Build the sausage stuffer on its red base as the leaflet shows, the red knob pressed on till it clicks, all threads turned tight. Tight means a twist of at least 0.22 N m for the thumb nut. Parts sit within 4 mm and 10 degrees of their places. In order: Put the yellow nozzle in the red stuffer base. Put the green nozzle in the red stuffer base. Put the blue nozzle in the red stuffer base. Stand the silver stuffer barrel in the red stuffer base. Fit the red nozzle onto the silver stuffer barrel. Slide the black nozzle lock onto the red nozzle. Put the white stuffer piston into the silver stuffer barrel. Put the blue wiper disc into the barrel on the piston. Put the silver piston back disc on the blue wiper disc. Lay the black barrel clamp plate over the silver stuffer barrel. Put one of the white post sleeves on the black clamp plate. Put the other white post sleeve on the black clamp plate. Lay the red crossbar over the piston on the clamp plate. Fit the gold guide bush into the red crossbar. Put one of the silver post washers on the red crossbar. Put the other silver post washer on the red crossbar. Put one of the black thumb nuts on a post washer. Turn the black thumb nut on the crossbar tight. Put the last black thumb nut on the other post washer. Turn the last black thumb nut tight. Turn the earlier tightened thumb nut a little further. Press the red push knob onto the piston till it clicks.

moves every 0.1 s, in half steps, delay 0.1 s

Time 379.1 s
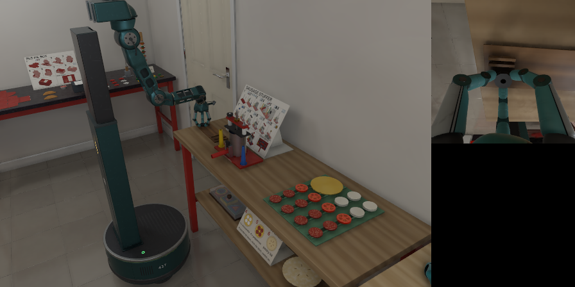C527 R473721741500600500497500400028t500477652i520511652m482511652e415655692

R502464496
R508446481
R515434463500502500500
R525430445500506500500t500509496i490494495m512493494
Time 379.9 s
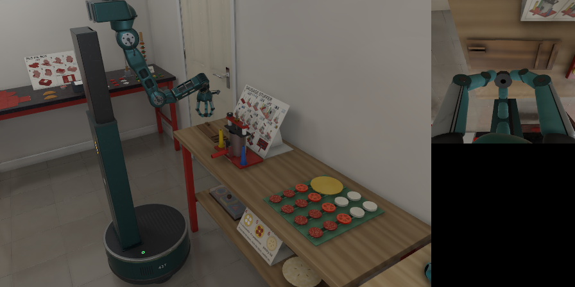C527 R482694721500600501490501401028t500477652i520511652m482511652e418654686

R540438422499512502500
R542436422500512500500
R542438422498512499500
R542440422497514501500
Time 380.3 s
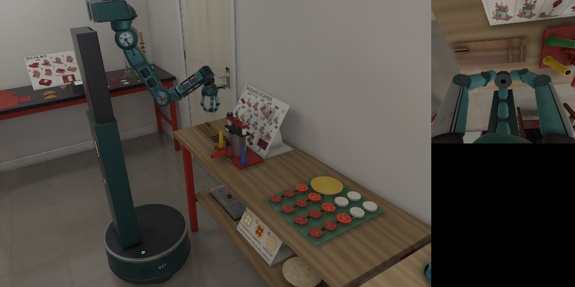C527 R490680704501600501481501402028t500477652i520511652m481511652e427651682

R543440421499514502500
R546442423500514500500
R551444425500516496500
R554446425500518496500
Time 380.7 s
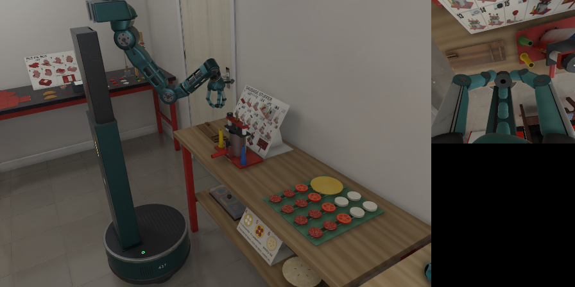C527 R501668686501600501469501405028t500477652i520511652m481511652e439645674

R554448425502518496500
R553452422502516496500
R551454418499514497500
R546458414498512499500
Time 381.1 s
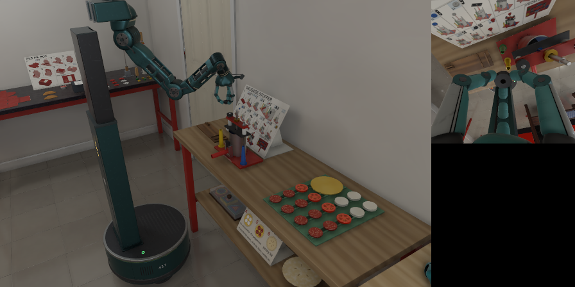C527 R512657669504600502458503409028t500477652i520511652m481511652e449636665

R544464410497510501500m513491493
R540474404498508504500
R539484403497508505500m513491493
R544500406498508504500m513491493
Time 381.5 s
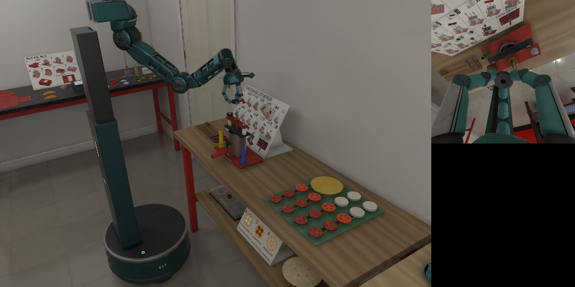C527 R521651648500600501452501412028t500477652i520511652m482511652e457623653

R546520414497508501500m513491493
R536542433498506499500m512491494
R524556456499506497500m512491494
R513552480m512491493
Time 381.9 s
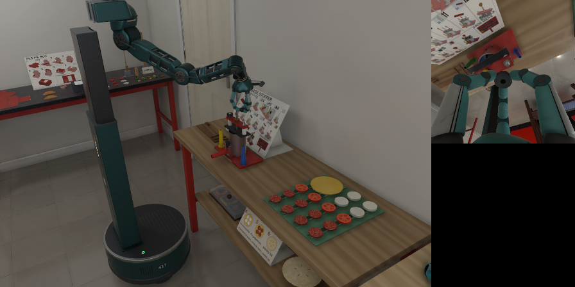C527 R529659632499600501447500415028t500477652i520511652m482511652e461612646

R506540494i489493495m512491493
R502526501498500499500m512491493
R499514502m512491494
R499506502m512491494
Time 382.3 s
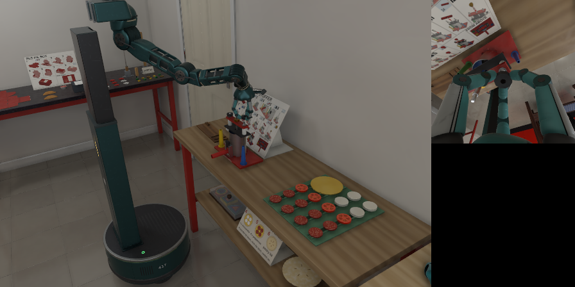C527 R529665631500600500447500415028t500477652i520511652m482511652e461612645

Rm512491494
R500500500m512491494
Rm512491494
Rm512491494
Rm512491494
Rm512491494
Rm512491494
Rm512491494
Rm512491494
Rm512491494
R497504501m512491494
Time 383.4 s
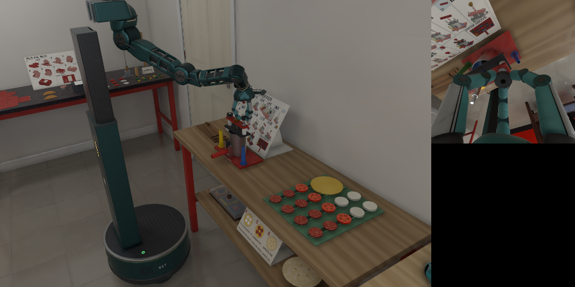C527 R529665631500600500447500415028t500477652i520511652m482511652e461612645

R496508503m512490494
R497510501m512490494
R498510499i489493495m512490494
R498512499i489493495m512490494
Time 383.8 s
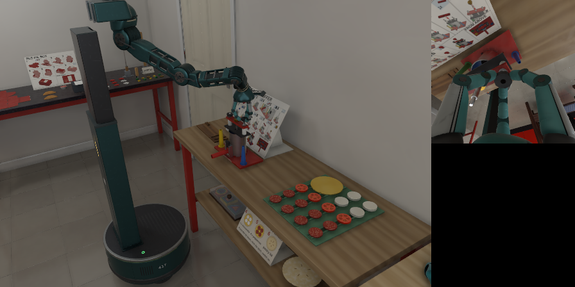C527 R529668631500600500447500415028t500477652i520511652m482511652e460613646

R500512500i489493495m512490493
R500510500i489493495m512490493
R500510500i489493495m512490493
R499510502i489493495m512490494
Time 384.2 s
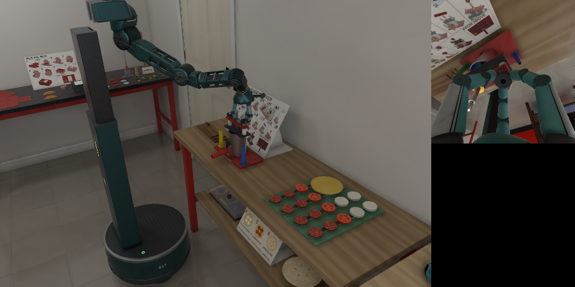C527 R529670631500600500447500415028t500477652i520511652m482511652e460614646

R499510502i489493495m512490494
R500508500i489493495m512490494
R500504500i489493495m512490493
Ri489493495m512490493
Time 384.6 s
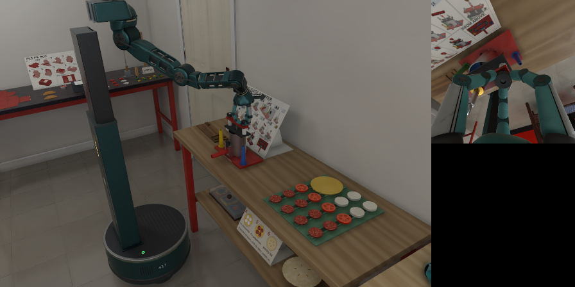C527 R529671631500600500447500415028t500477652i520511652m482511652e460614646

Ri489493495m512490494
Ri489493495m512490494
Ri489493495m512490494
R500508500i489493495m512490494
R502512501500504500500i489493495m512490494
R502512501500528500500i489493495m512490493
R502512501500554500500i489493495m512490493
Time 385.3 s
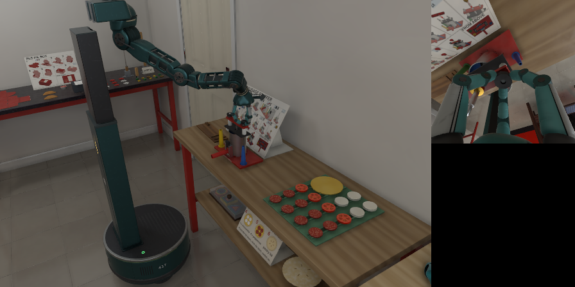C527 R529671631501600500439500420028t500477652i520511652m482511652e459616646

R502512501500566500500i489493495m512490493
R501512503500568500500i489493495m512490494
R501512503500568500500i489493495m512490494
R502512501502564501500i489493495m511490494
